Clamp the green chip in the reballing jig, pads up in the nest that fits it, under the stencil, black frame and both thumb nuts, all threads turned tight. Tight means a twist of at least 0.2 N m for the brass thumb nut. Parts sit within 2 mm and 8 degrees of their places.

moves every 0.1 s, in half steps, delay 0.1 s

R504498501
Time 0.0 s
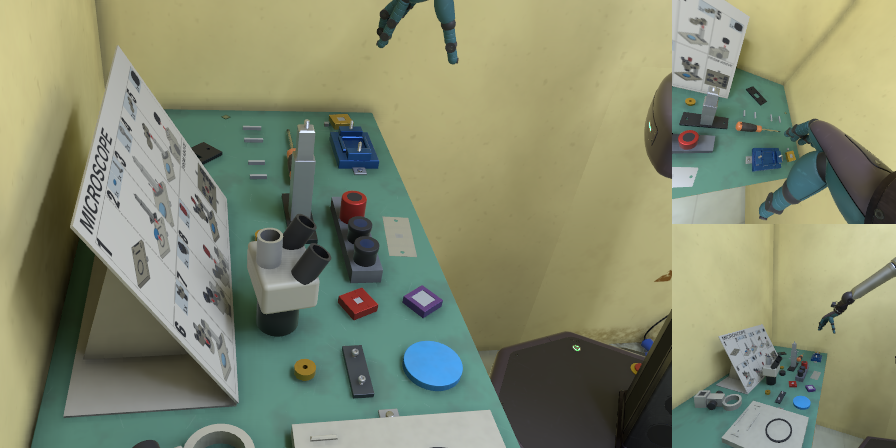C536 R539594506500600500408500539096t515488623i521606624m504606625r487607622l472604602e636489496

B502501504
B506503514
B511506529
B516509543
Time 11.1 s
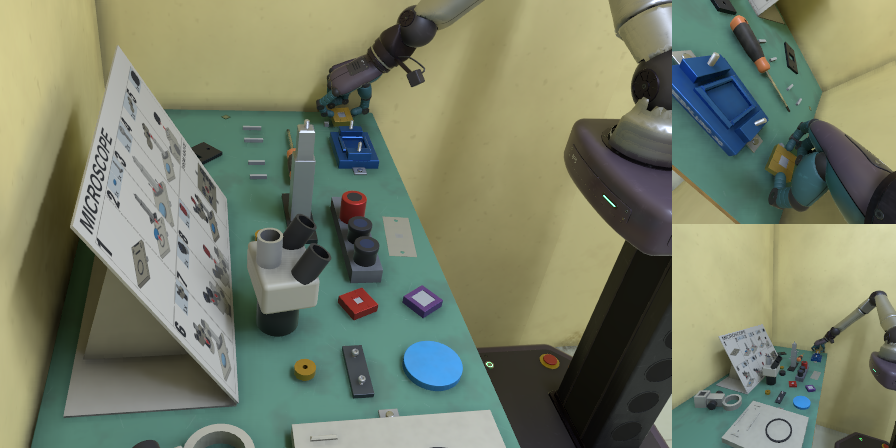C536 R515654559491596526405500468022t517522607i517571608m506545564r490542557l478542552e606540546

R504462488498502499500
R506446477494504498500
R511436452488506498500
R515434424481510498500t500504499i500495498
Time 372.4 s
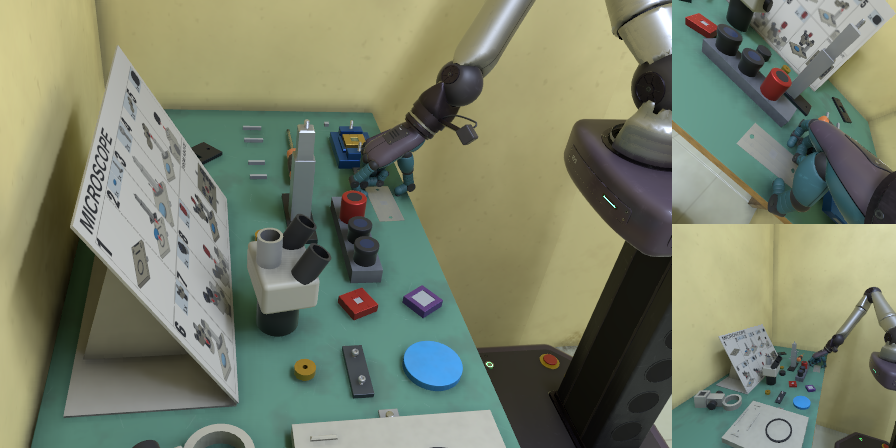C536 R533659495499600501405499468032t516515608i516579608m507544574r490540566l479539560e597536539

Rt500504499i500495499
Rt501505499
R500510500
Rt501505499i500495500
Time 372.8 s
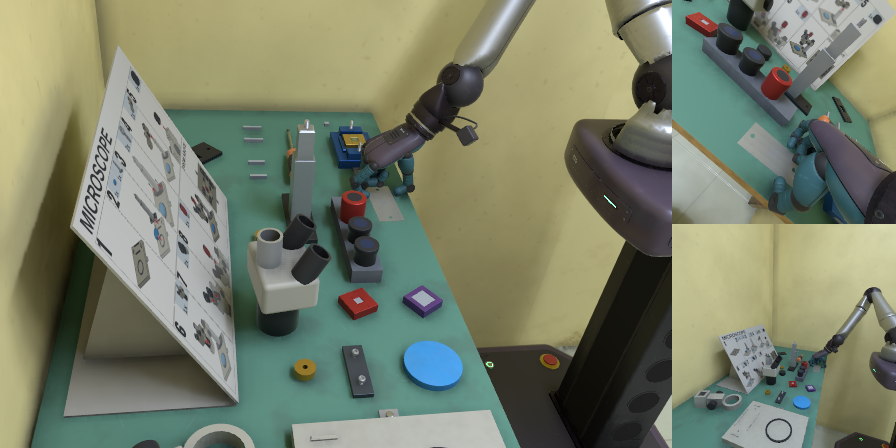C536 R533659495499600502405500469027t516518606i516576607m507544574r490540566l479539560e596536539

Rt501505500
hold
Rt501502500i500498501
Rt500501500i500498500m500500499r500500499
Rt500503500i500496500m500500497r500500497l500500498
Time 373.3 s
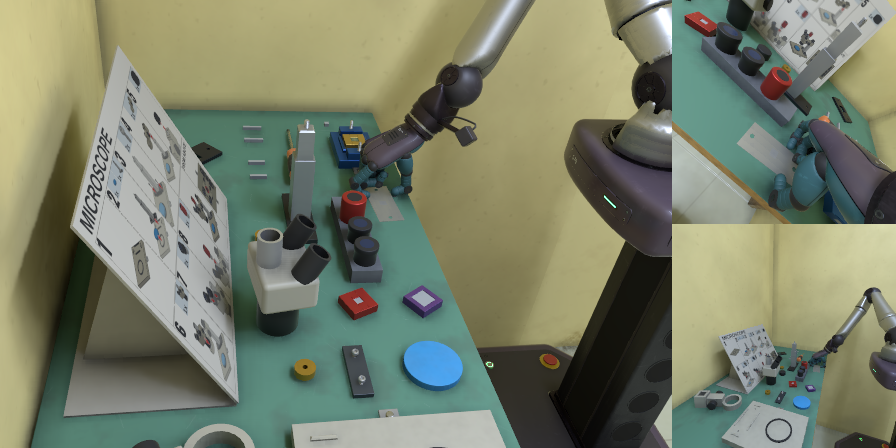C536 R532660495499600501405499468024t516520606i517574607m507544574r490540566l479539560e596536539

Rt500504499i500495499l501500497
Rm500500497r500500497
Rm500500497r500500497l501500497
Ri501494500m500500497r500500497
hold
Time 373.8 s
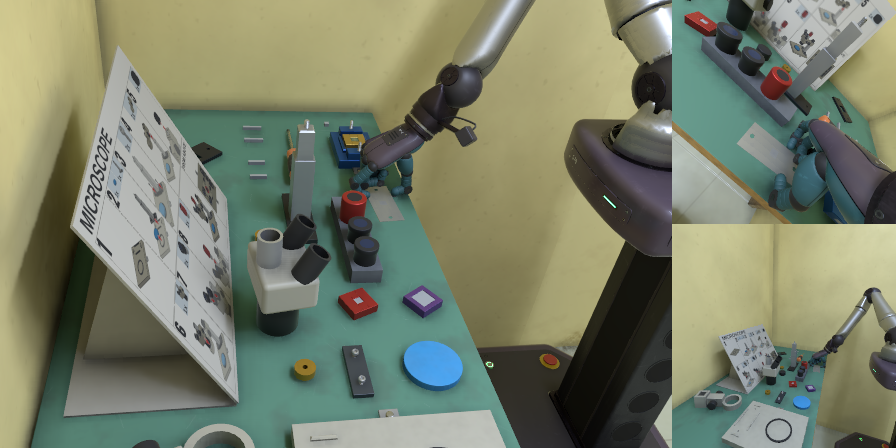C536 R532660495499600501405499469024t516520606i517574606m507544570r490540562l480539556e596536539

Rm500500497r500500497l500500498
hold
Rt500504500m500500497r500501497l500501498
hold
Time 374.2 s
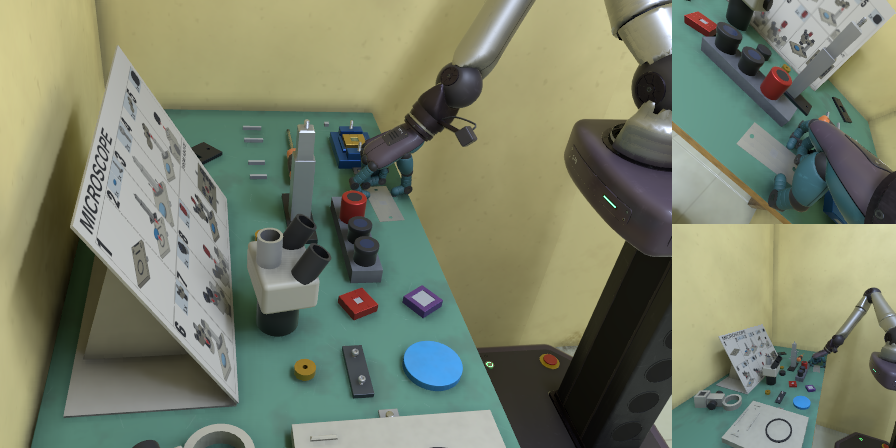C536 R532660495499600501405499469024t516520606i517574607m507544566r491540558l479540553e597537540

Rm500500497l500501499
R504504498
R504502498t500505499m500501498r499501499l500501499
hold
hold
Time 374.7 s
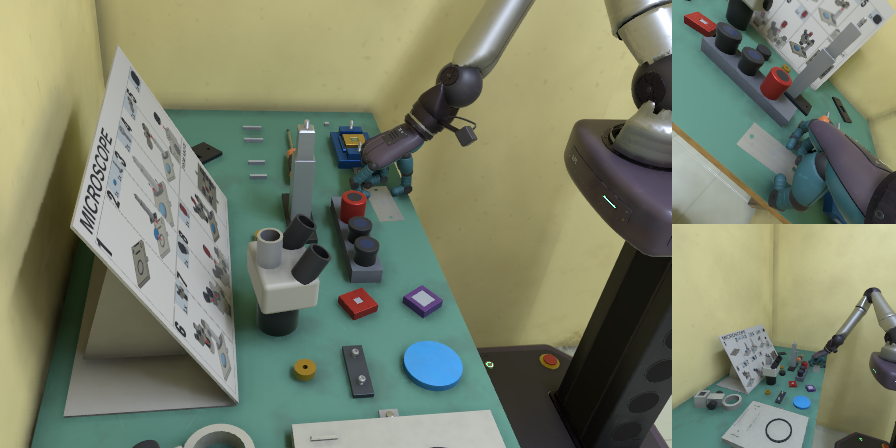C536 R532659495499600501405499469024t516520606i517574607m507545563r490542556l478542551e597536539

R503502500r500502499l500501499
hold
hold
hold
hold
hold
hold
hold
hold
R504502501
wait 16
R503502503
hold
hold
hold
hold
hold
hold
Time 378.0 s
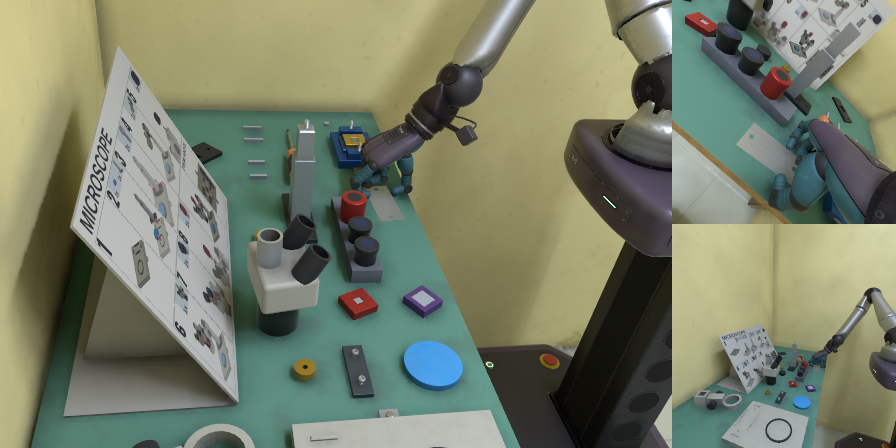C536 R532659495499600501405499468024t516520606i517574607m507545563r490543556l478542551e597536540

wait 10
R503502503
hold
hold
hold
hold
hold
hold
Rt501505499
hold
hold
hold
hold
R502502501501502498500
hold
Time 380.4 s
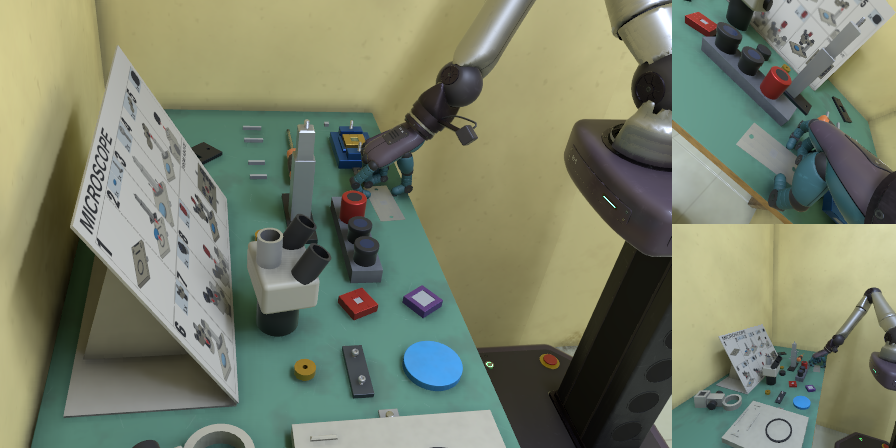C536 R532659495499600501405499468024t516520606i517574607m507545563r490543556l478542551e597536540

hold
R502502504
hold
hold
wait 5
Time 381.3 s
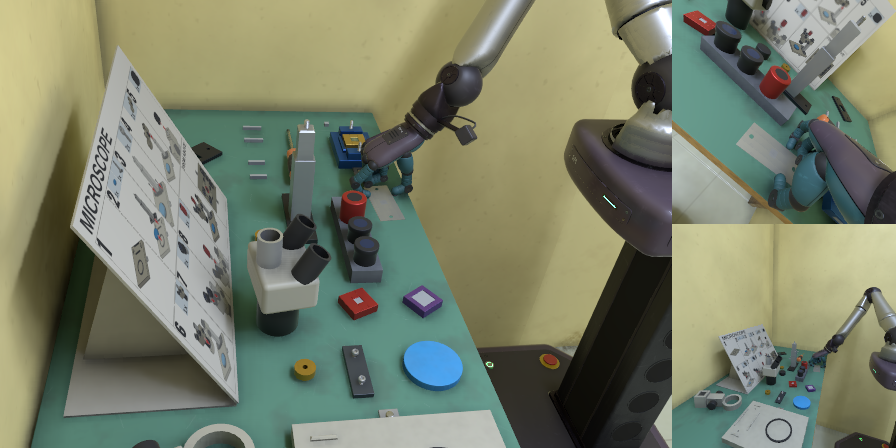C536 R532659495499600502405500469024t517520606i517574607m507545563r490543556l478542551e597536539

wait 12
R502502504
hold
hold
hold
hold
hold
hold
hold
hold
hold
hold
hold
R502502504500502500500
hold
hold
hold
hold
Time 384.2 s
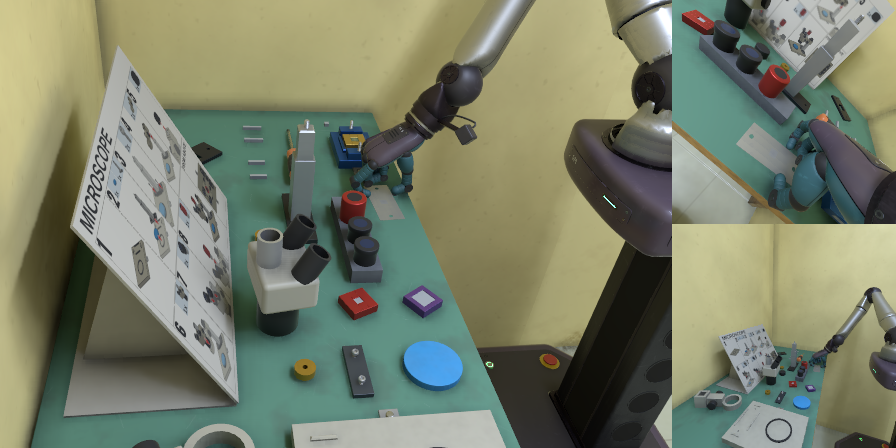C536 R532659496499600501405500469024t517520606i517574607m507545563r490543556l478542551e597536540

hold
hold
hold
hold
hold
hold
hold
hold
hold
hold
R500502503
hold
hold
hold
hold
hold
hold
hold
hold
hold
hold
R502502504
hold
hold
hold
hold
hold
hold
hold
hold
hold
R500502503
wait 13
R502502504
hold
hold
R500502503
hold
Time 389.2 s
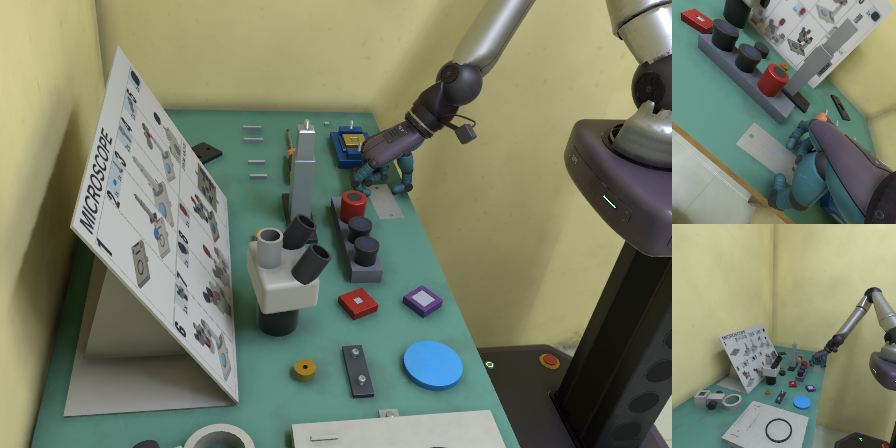C536 R532659496499600501405500470024t517520606i517574607m507545563r490543556l478542551e598536540

hold
hold
hold
hold
hold
hold
hold
R500502503
R500502503500502500500
hold
hold
hold
R500502503
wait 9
R502502504
hold
hold
hold
hold
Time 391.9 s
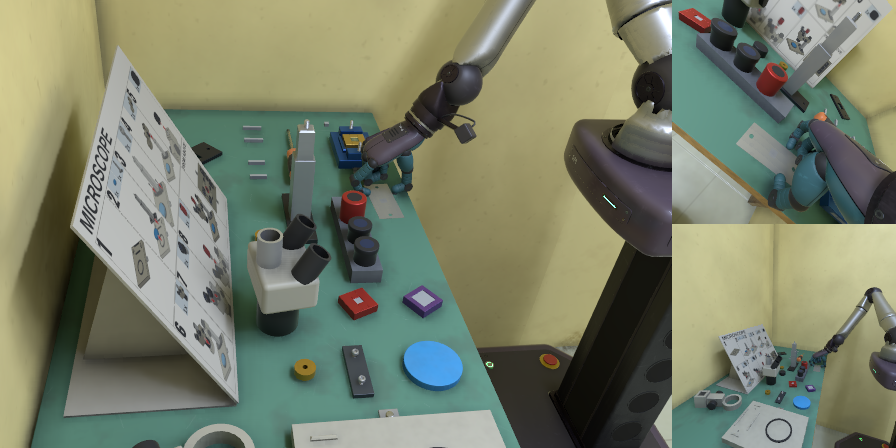C536 R532659497499600501405500470024t517520606i517574607m507545563r490543556l478542551e598536540

hold
hold
R500502503
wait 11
R500502503
hold
hold
hold
hold
hold
hold
R500502503
hold
hold
hold
Ri500494498
hold
R500502503
hold
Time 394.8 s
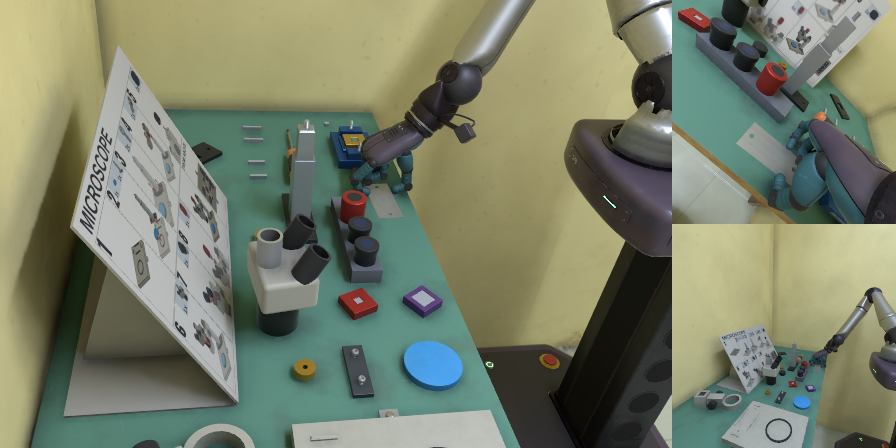C536 R532659497499600501405500470024t517520606i517574607m507545563r490543556l478542551e598536540

hold
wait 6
R500502503502502501500
hold
hold
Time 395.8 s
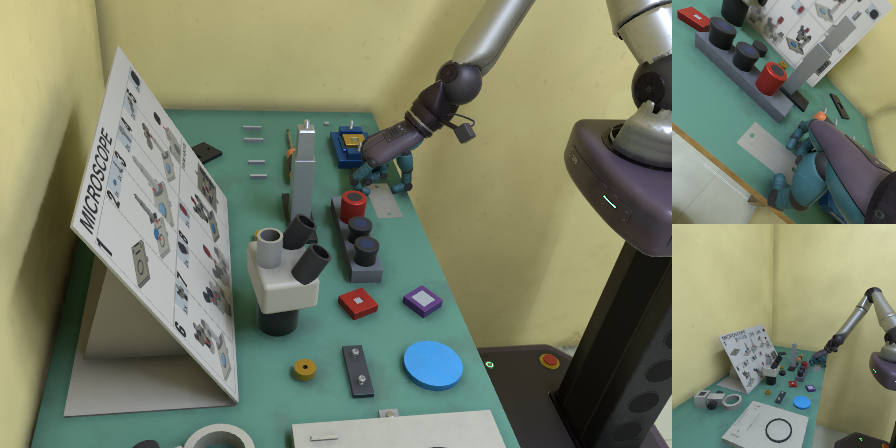C536 R532659497499600502404500471024t517520606i517574607m507545563r490543556l478542551e598536540

Rt498506499
hold
hold
hold
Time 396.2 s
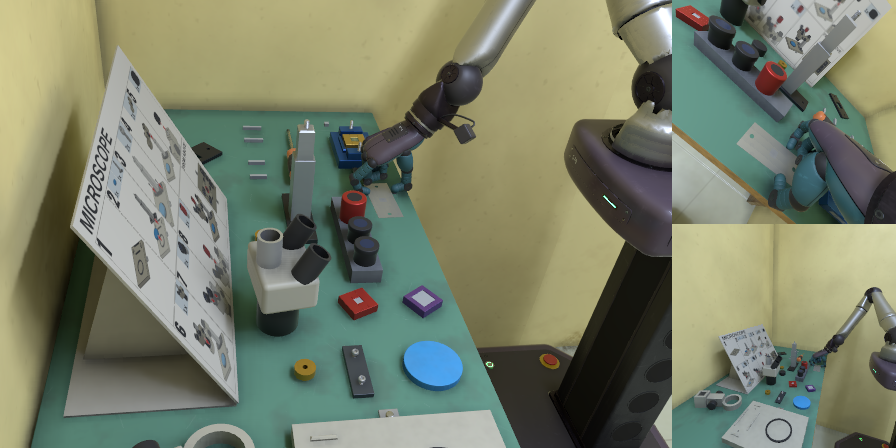C536 R532659497499600502404500471024t516520606i517574607m507545563r490543556l478542551e598536540

R500502503
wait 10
R502502504
hold
hold
hold
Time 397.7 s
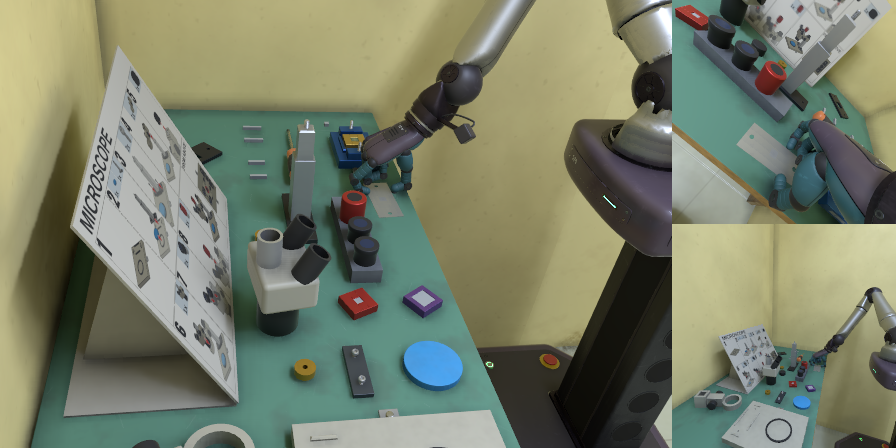C536 R532659498499600502404500471024t516520606i516574607m507545563r490543556l478542551e598536540

hold
hold
hold
hold
hold
hold
hold
R500502503
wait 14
R500502503
hold
hold
R502502504500502500500
hold
hold
R500502503
hold
hold
hold
hold
hold
hold
hold
R500502503
hold
hold
hold
hold
hold
Rt501506499
hold
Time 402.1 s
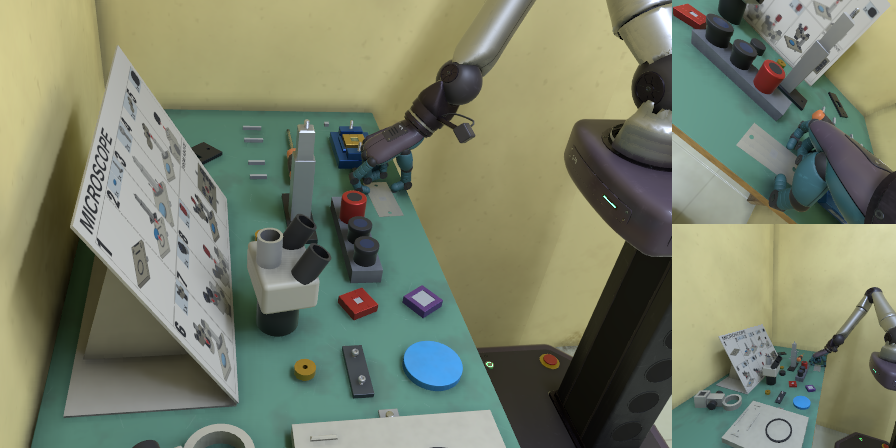C536 R532659498499600502404500471024t516520606i517574607m507545563r490543556l478542551e598536540

R500502503
hold
hold
hold
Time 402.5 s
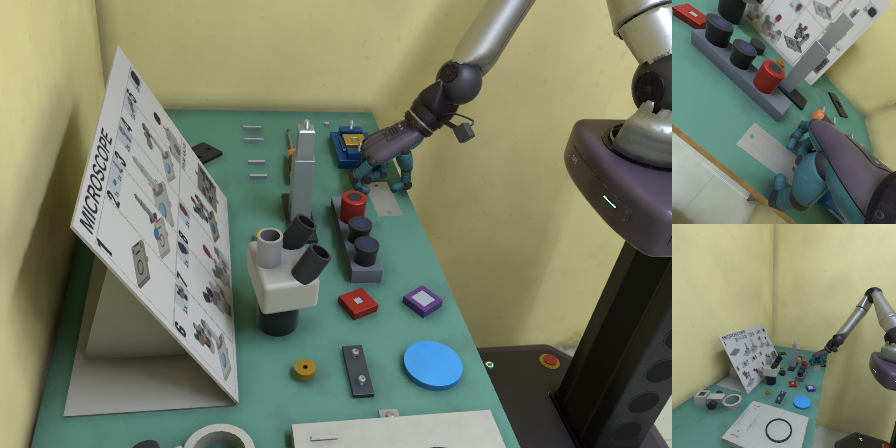C536 R532659498499600502404500471024t516520606i517574607m507545563r490543556l478542551e598536540

hold
hold
hold
hold
R500502503
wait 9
R502502504
hold
hold
hold
hold
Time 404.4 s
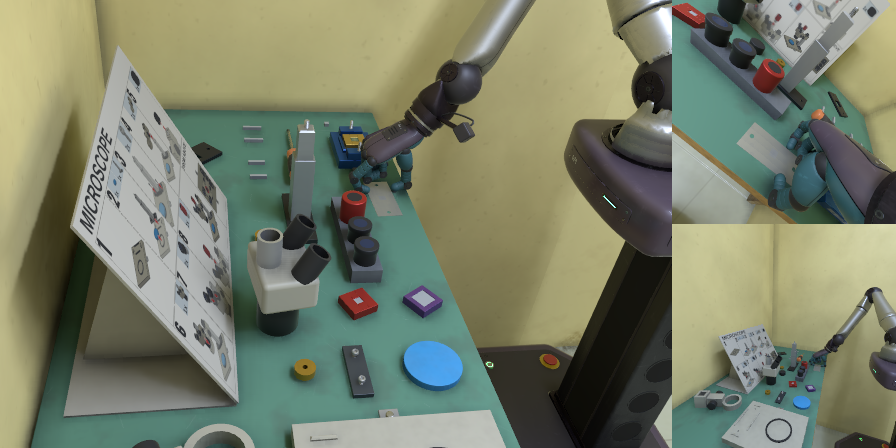C536 R532659498499600502404500471024t517520606i517574607m507545563r490543556l478542551e598536540

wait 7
R500502503
hold
hold
hold
hold
hold
hold
Rt499506499i501494499
hold
hold
hold
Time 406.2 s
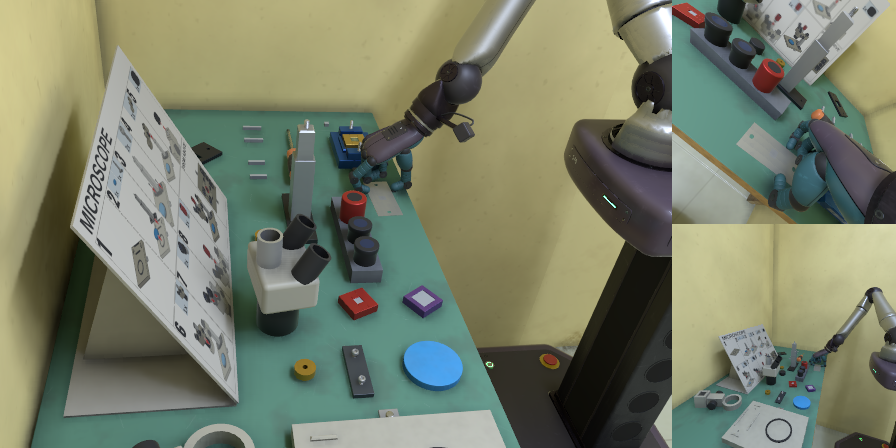C536 R532659499499600502404500471024t516520606i517574607m507545563r490543556l478542551e598536540

R500502503
hold
hold
hold
R502502504500502500500
hold
hold
hold
hold
hold
hold
hold
R500502503
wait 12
R502502504
hold
hold
R500502503
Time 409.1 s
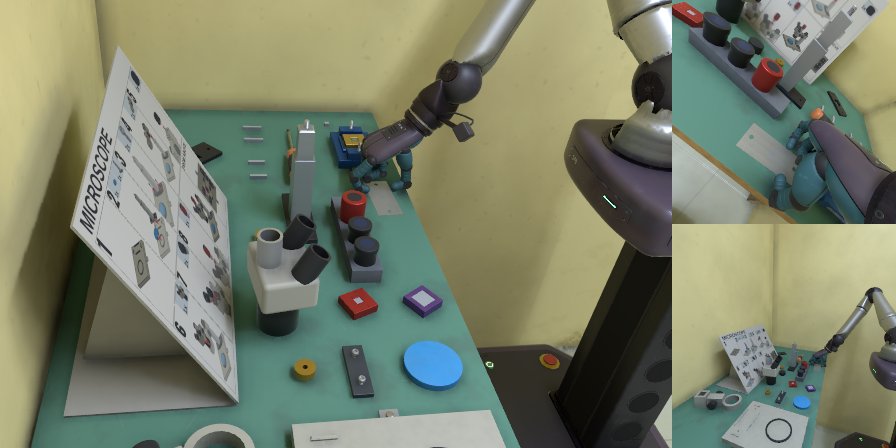C536 R532659499499600502404500472024t516520606i517574607m507545563r490543556l478542551e599536540

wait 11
R501502506
hold
hold
R500502503
hold
hold
hold
hold
hold
hold
hold
hold
hold
hold
R500502503
hold
hold
hold
hold
hold
Rt501506498
hold
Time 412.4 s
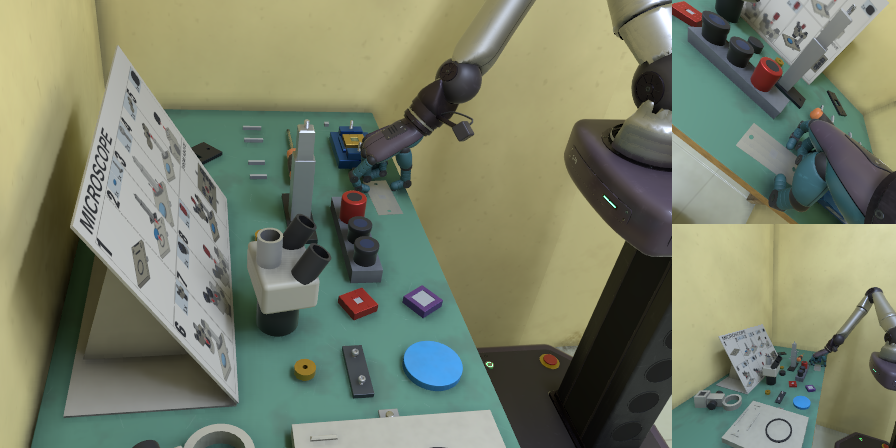C536 R532659499499600502404500472024t516520606i517574607m507545563r490543556l478542551e599536540

R502502504500502500500
hold
hold
R500502503
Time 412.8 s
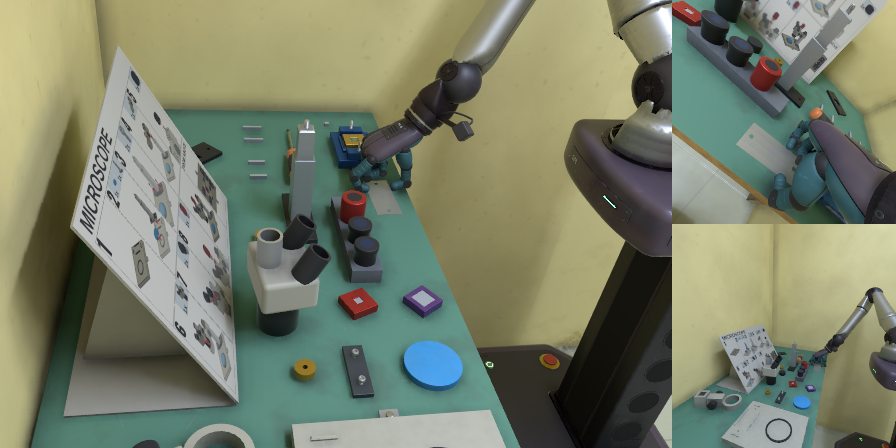C536 R532659500499600501404499473024t517520606i517574607m507545563r490543556l478542551e599536540

hold
hold
hold
hold
hold
hold
hold
hold
hold
hold
hold
hold
R502502504
hold
hold
R500502503
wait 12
R502502504
hold
hold
R500502503
hold
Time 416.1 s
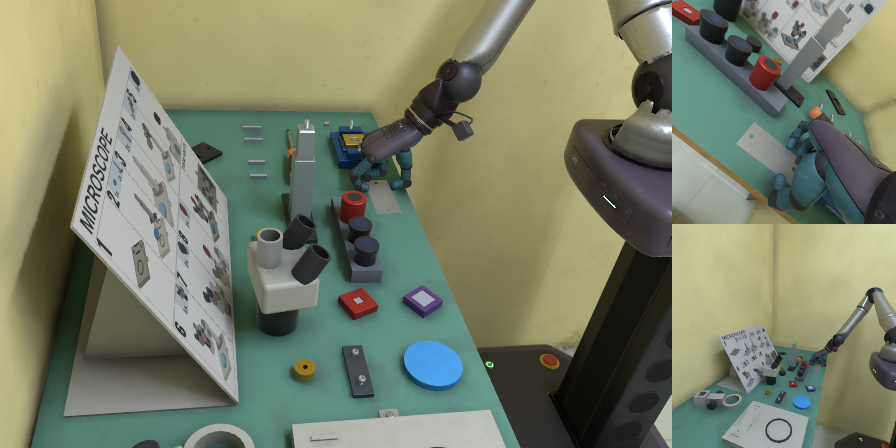C536 R532659500499600501404499473024t517520606i517574607m507545563r490543556l478542551e599536541

hold
hold
hold
hold
hold
R500502503
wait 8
R500502503
hold
hold
hold
hold
hold
hold
R502502504
hold
hold
Rt499504499i500495499
Rt500501500i500498500
R502500501t500499500i500501500
Rt499497501i500503500
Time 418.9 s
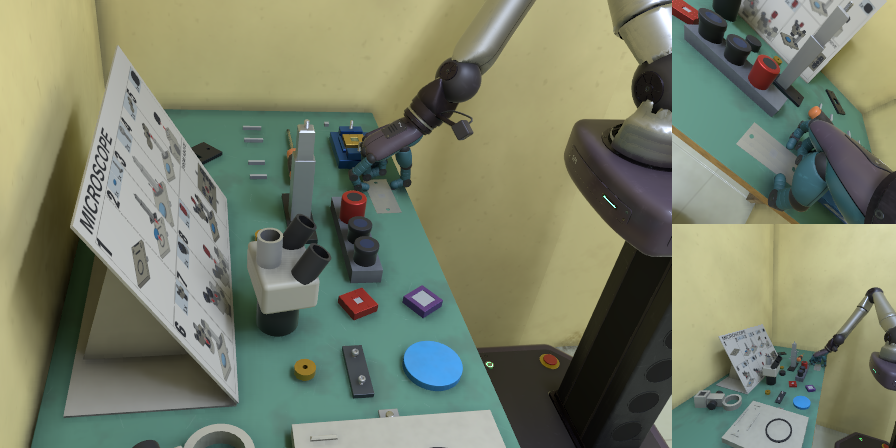C536 R532659501499600502404500473025t517520606i517574607m507545563r490543556l478542551e599536541

Rt499495502i499504501
hold
Ri500503501
Rt500496502i500502501
R502502501500502500500i500502501
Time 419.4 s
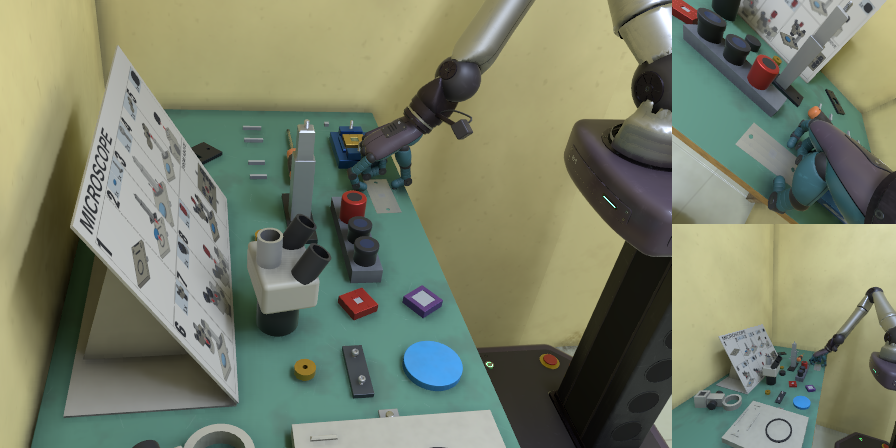C536 R532659501499600502404500473029t516517607i517578608m507545563r490543556l478542551e599536540

Rt500496502
hold
R503504500t500495502
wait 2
Rt500495502i500501500
R504500501t500494502
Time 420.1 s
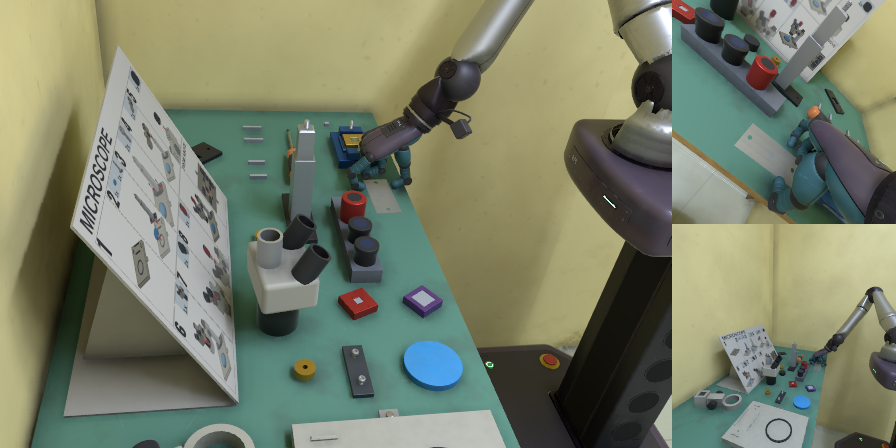C536 R532659501499600502404500474030t516517608i516579608m507545563r490543556l478542551e599535540

R506494499t500495502i500500499
R505484497500498500500
R506476489500496500500i500499499
R505478478500490500500t500501499i500499500m500500502r500499501l500499501
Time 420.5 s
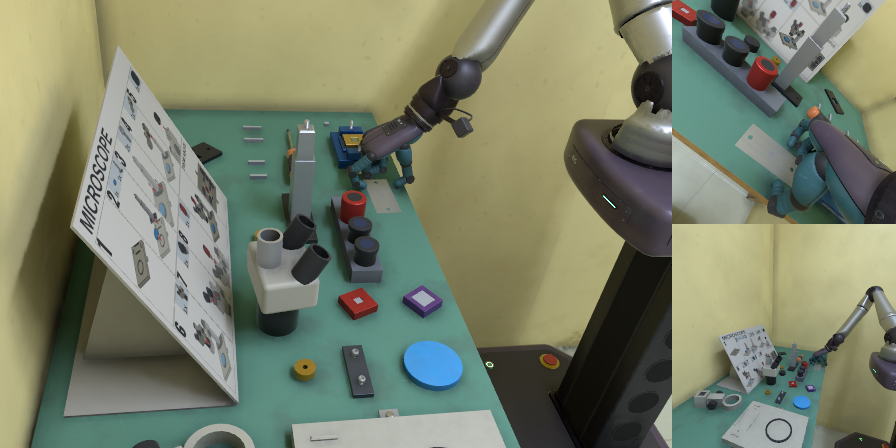C536 R532657500500600502404500473035t516512610i516578607m507545563r490543556l478542551e600533538

R508486468499486502500t500503498i500500501m500499506r500499502
R507494469m500498507r500498506l501498505
R505498481m500499507r500499504l501499504
Rm499500505
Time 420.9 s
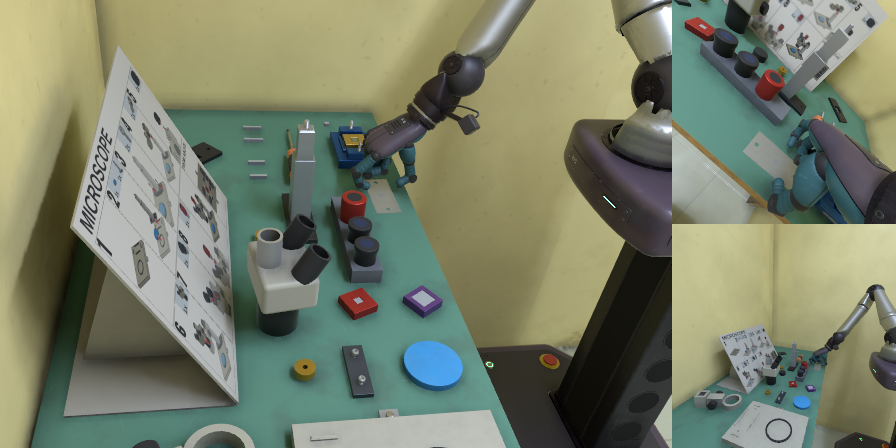C536 R533656496499600501405500467031t516515608i516579608m507543570r490541561l479540555e600532537

Ri499500500m499501504r500498503l500499504
Rr500498503l500499504
Rr500499503
R501504498500498500500r500500502
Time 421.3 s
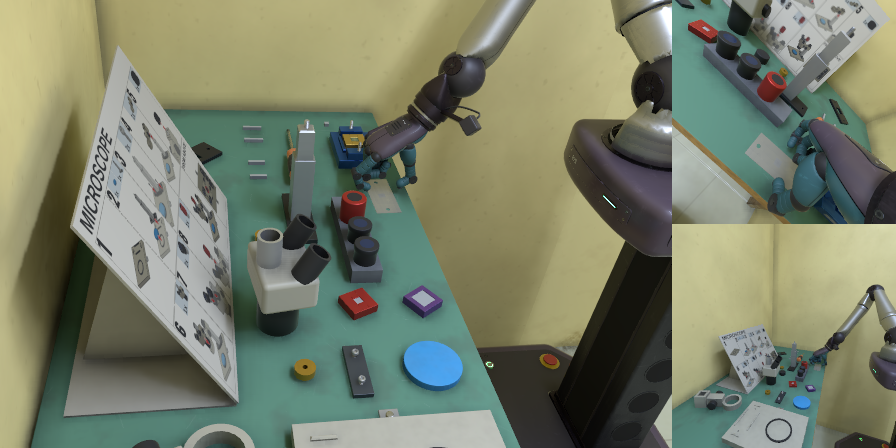C536 R533656496499600501406499467031t516515608i516579608m506544574r490539564l478539559e600532538

R501514496501494498500
R501520496501492498500r500501501
R501524496r500501501
R500520497500496500500
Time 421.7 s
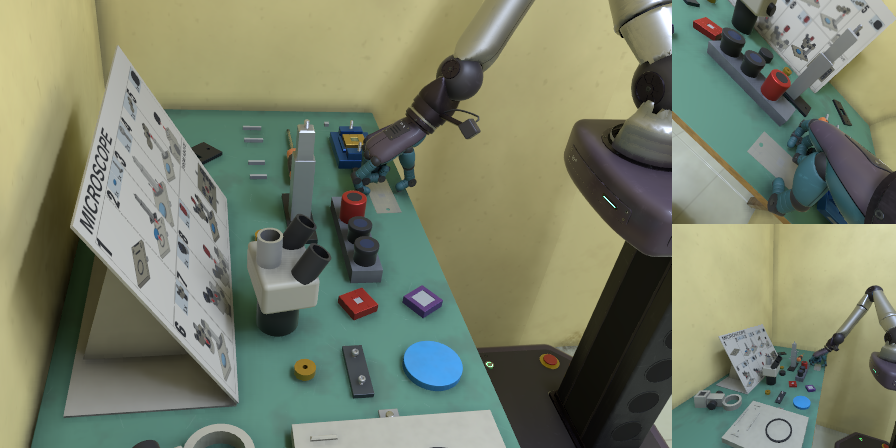C536 R533658495500600502407500464031t516515608i516579608m506544574r490540565l478539559e598534539

R500514500
hold
Rt500504499i501495500
R500510500t500505499
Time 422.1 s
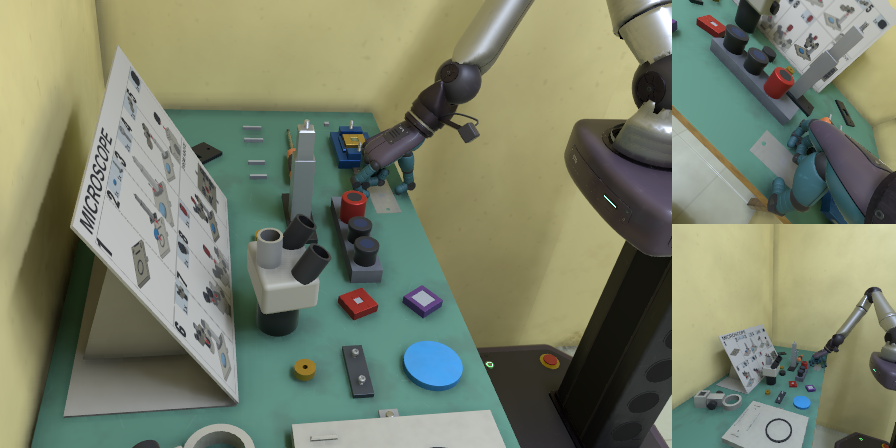C536 R533659495499600502407500463031t516516607i516578608m506544574r490540566l478539559e597535539

hold
Rt501505500i501495501
hold
hold
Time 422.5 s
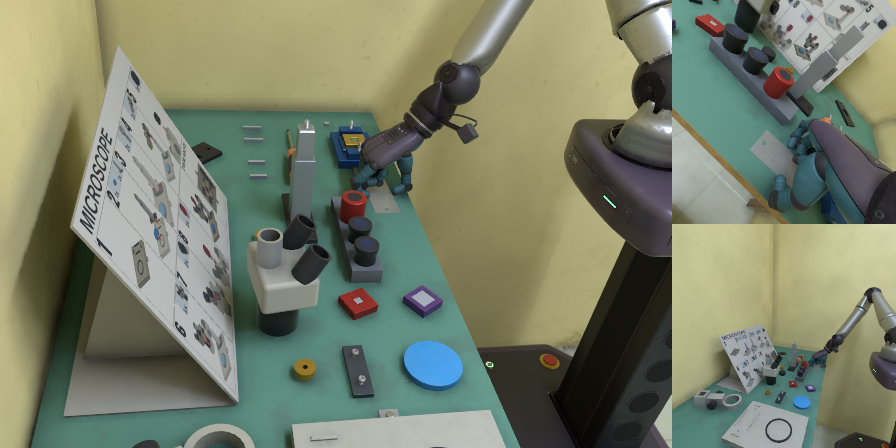C536 R532659495499600502407500463024t516520606i517575607m506544574r490540566l478539559e597536540

Rt500499500i500500501
R506508499t500501500i500497500m500500499r500500499
Rt500504499i500495499m501500497r500500497l501500497
hold
Rm500500497r500500497
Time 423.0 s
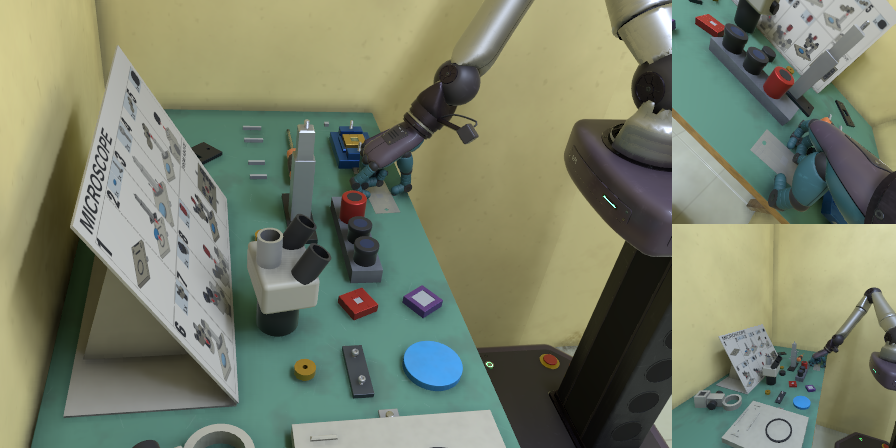C536 R532660495499600502407500463024t516520606i516575606m506544572r490540564l479539558e597536540

Ri501495500m500500497r500500497l501501497
Rm500500497
Rm500500497r500500497
Rm500500497r500500497l500500498
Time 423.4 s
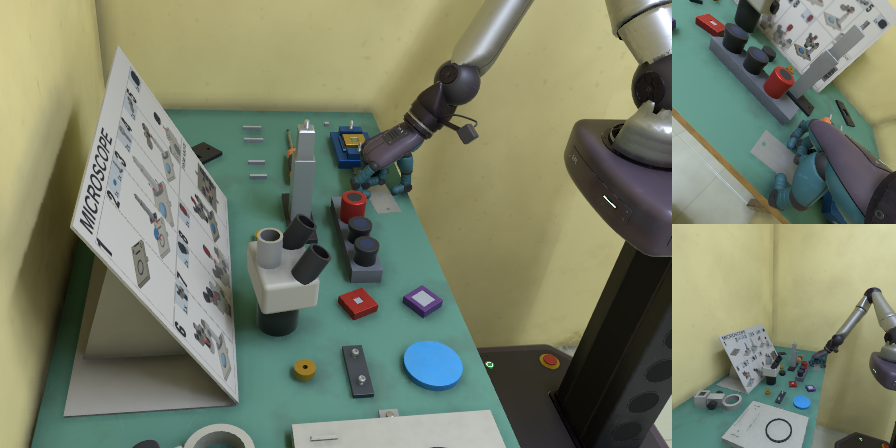C536 R533660495499600502407500463024t516520606i517575606m506544568r490540561l479540554e597536540

hold
Rm500500497r500501498l500500498
hold
hold
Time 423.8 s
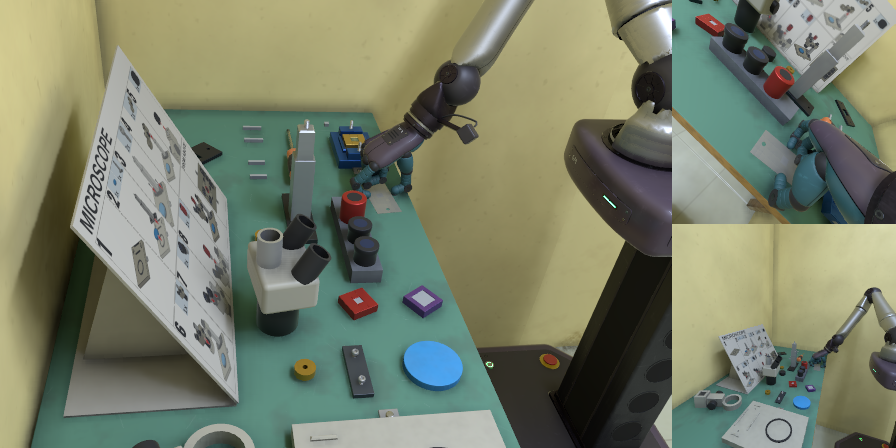C536 R533660495499600502407500463024t516521606i517575606m506544565r491541558l479540552e597536540

Rm500501498r499501499l500501499
R506504499
R506498499
R506490499r500501499l500501500
R503480500
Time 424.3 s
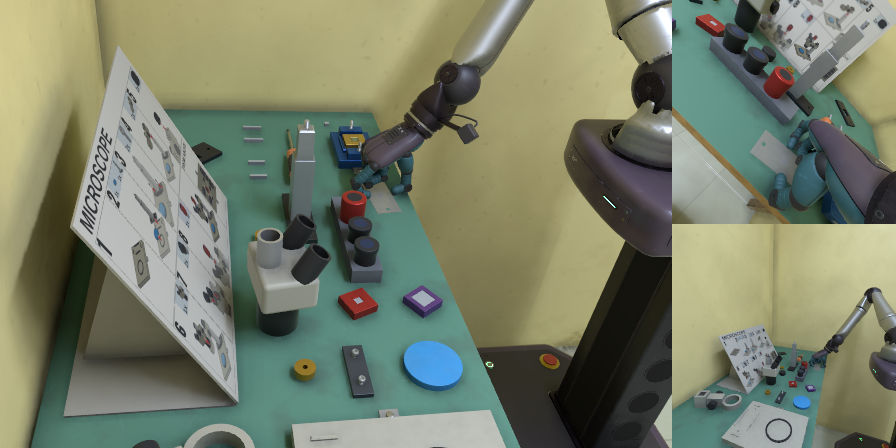C536 R533659495499600502407500463024t516520606i517575607m506545562r490542557l478541551e598536539

R501468498i500494499r500502499
R501462498t501505499
R500462500t501506499
R494472498
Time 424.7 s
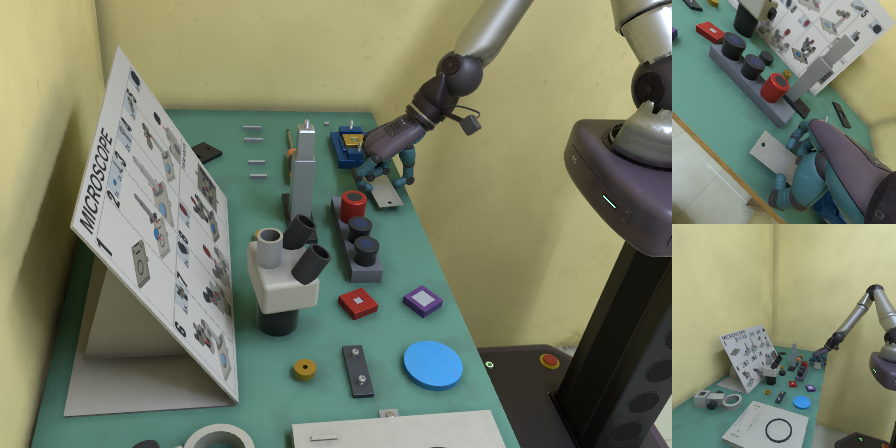C536 R533654495499600502407500463024t516520606i516574607m506545562r490543556l478542551e600531536

R484484497497504500500
R468492495494506501500
R457498493494508501500
R447500493492510501500
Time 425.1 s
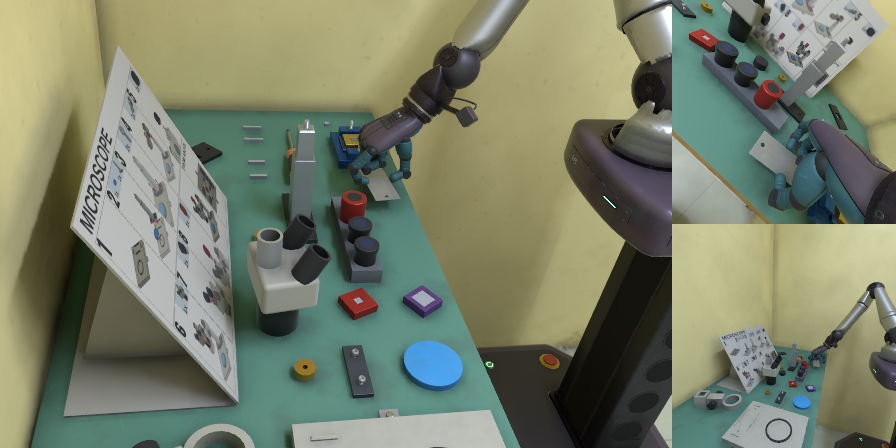C536 R528652494499600499406499466024t517520607i516574608m506545562r490543556l478542551e598530534

R444500490493510502500
R448498491493510502500
R458498492493508502500
R473504496486506499500
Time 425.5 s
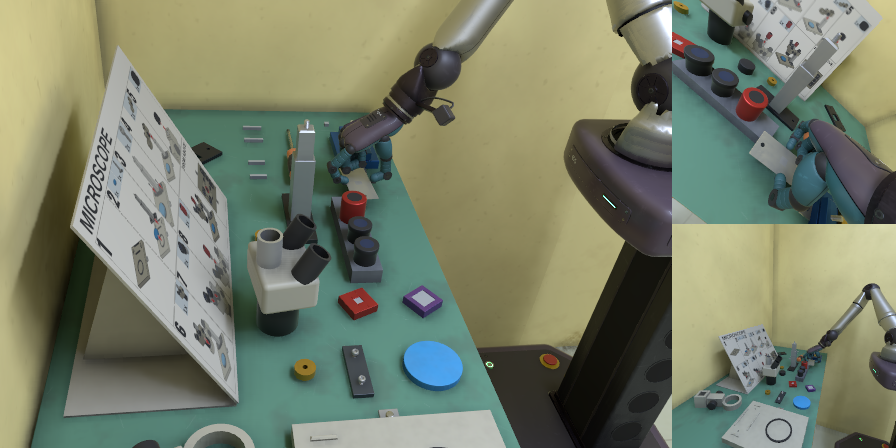C536 R520652493499600495404497471024t517520607i516574608m506545562r490543556l478542551e593531533

R484510500478504495500
R491514505472502493500
R493516505471502492500
R497514503478500495500
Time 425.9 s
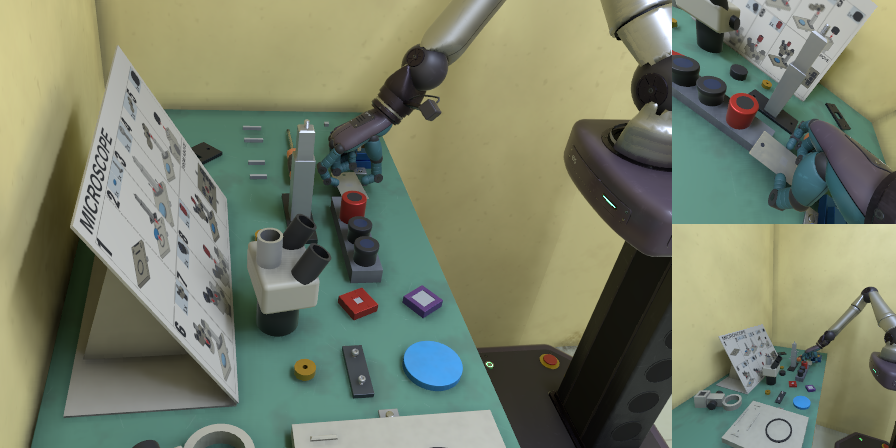C536 R518654493502599483404497473024t517520607i516574608m506545562r490543556l478542551e593537538

R499512502487500497500t500504499i501495499
R503508500t500501500i500498500
Rt500499500i500501500
R503502500t498497500i499504500
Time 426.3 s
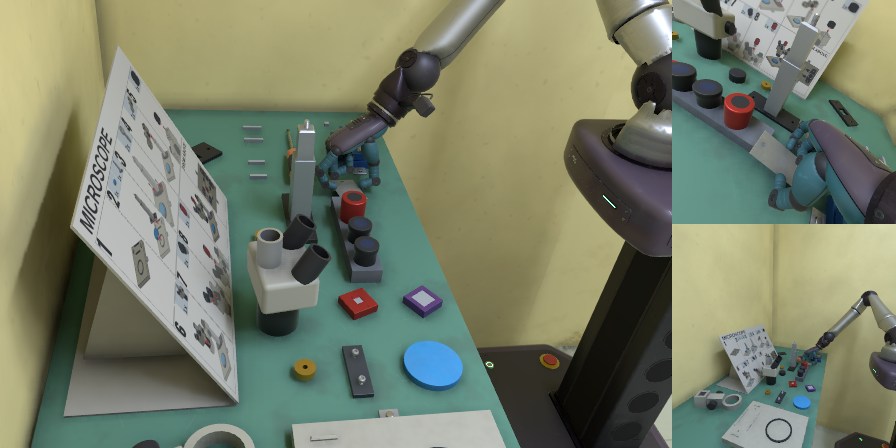C536 R518656493503597477404497473025t517520607i516574608m506545562r490543556l478542551e593541541

Rt498496501
Rt500497500m500499504r500499502l500499501
Ri500501500m500499506r500498506l500499503
Rm500500506r500499504l500499503
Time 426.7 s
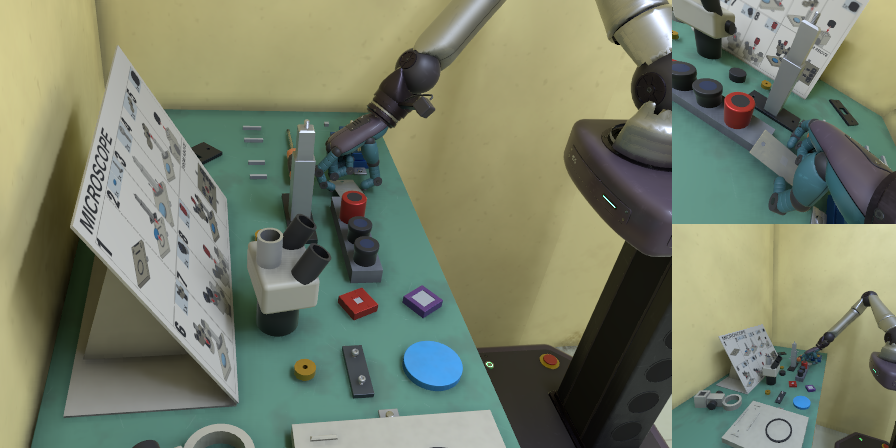C536 R518656493503597477404497473029t516516607i516578608m506544566r490542558l478541552e593541542

Rm500500506r500498506l501498506
R501500498m500500505r500499505l501499504
R501502498t500505500i500495500m500499505r500499505l501499505
hold
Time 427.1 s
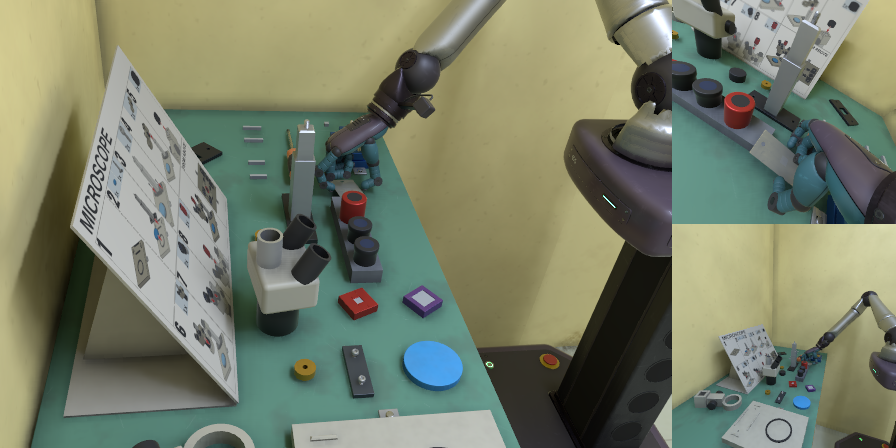C536 R518656493504597477404497473028t516517607i516577608m506544573r490540565l479539558e593541542

R501502498i501495500
Rt500499500i500499500
Rt500501499i500497499m500500499r500500499l500500499
Rt500503499i500496499m500500497r500500497l500500497
hold
Rt500504499m500500497r500500497l501500497
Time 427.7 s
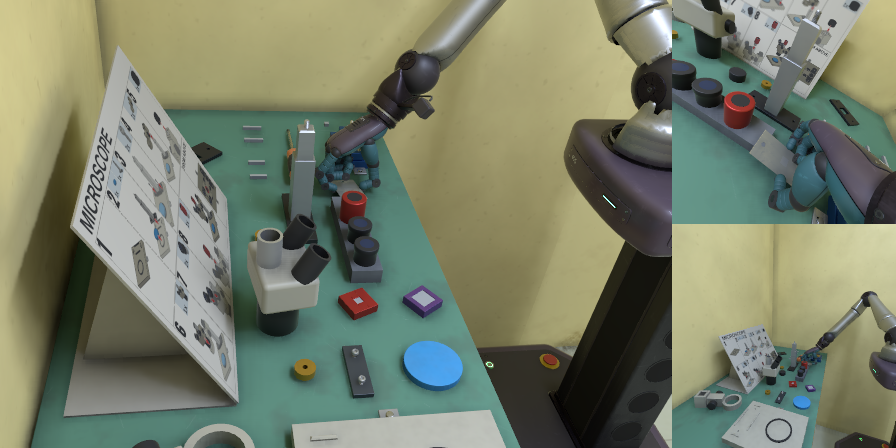C536 R518657493503597477404497473024t516520606i516573607m506543572r490540564l479539558e593542542

Rm500500497r500500497l501501497
Rm500500497r500500497
Rm500500497r500501498
Rr500501498l500501499
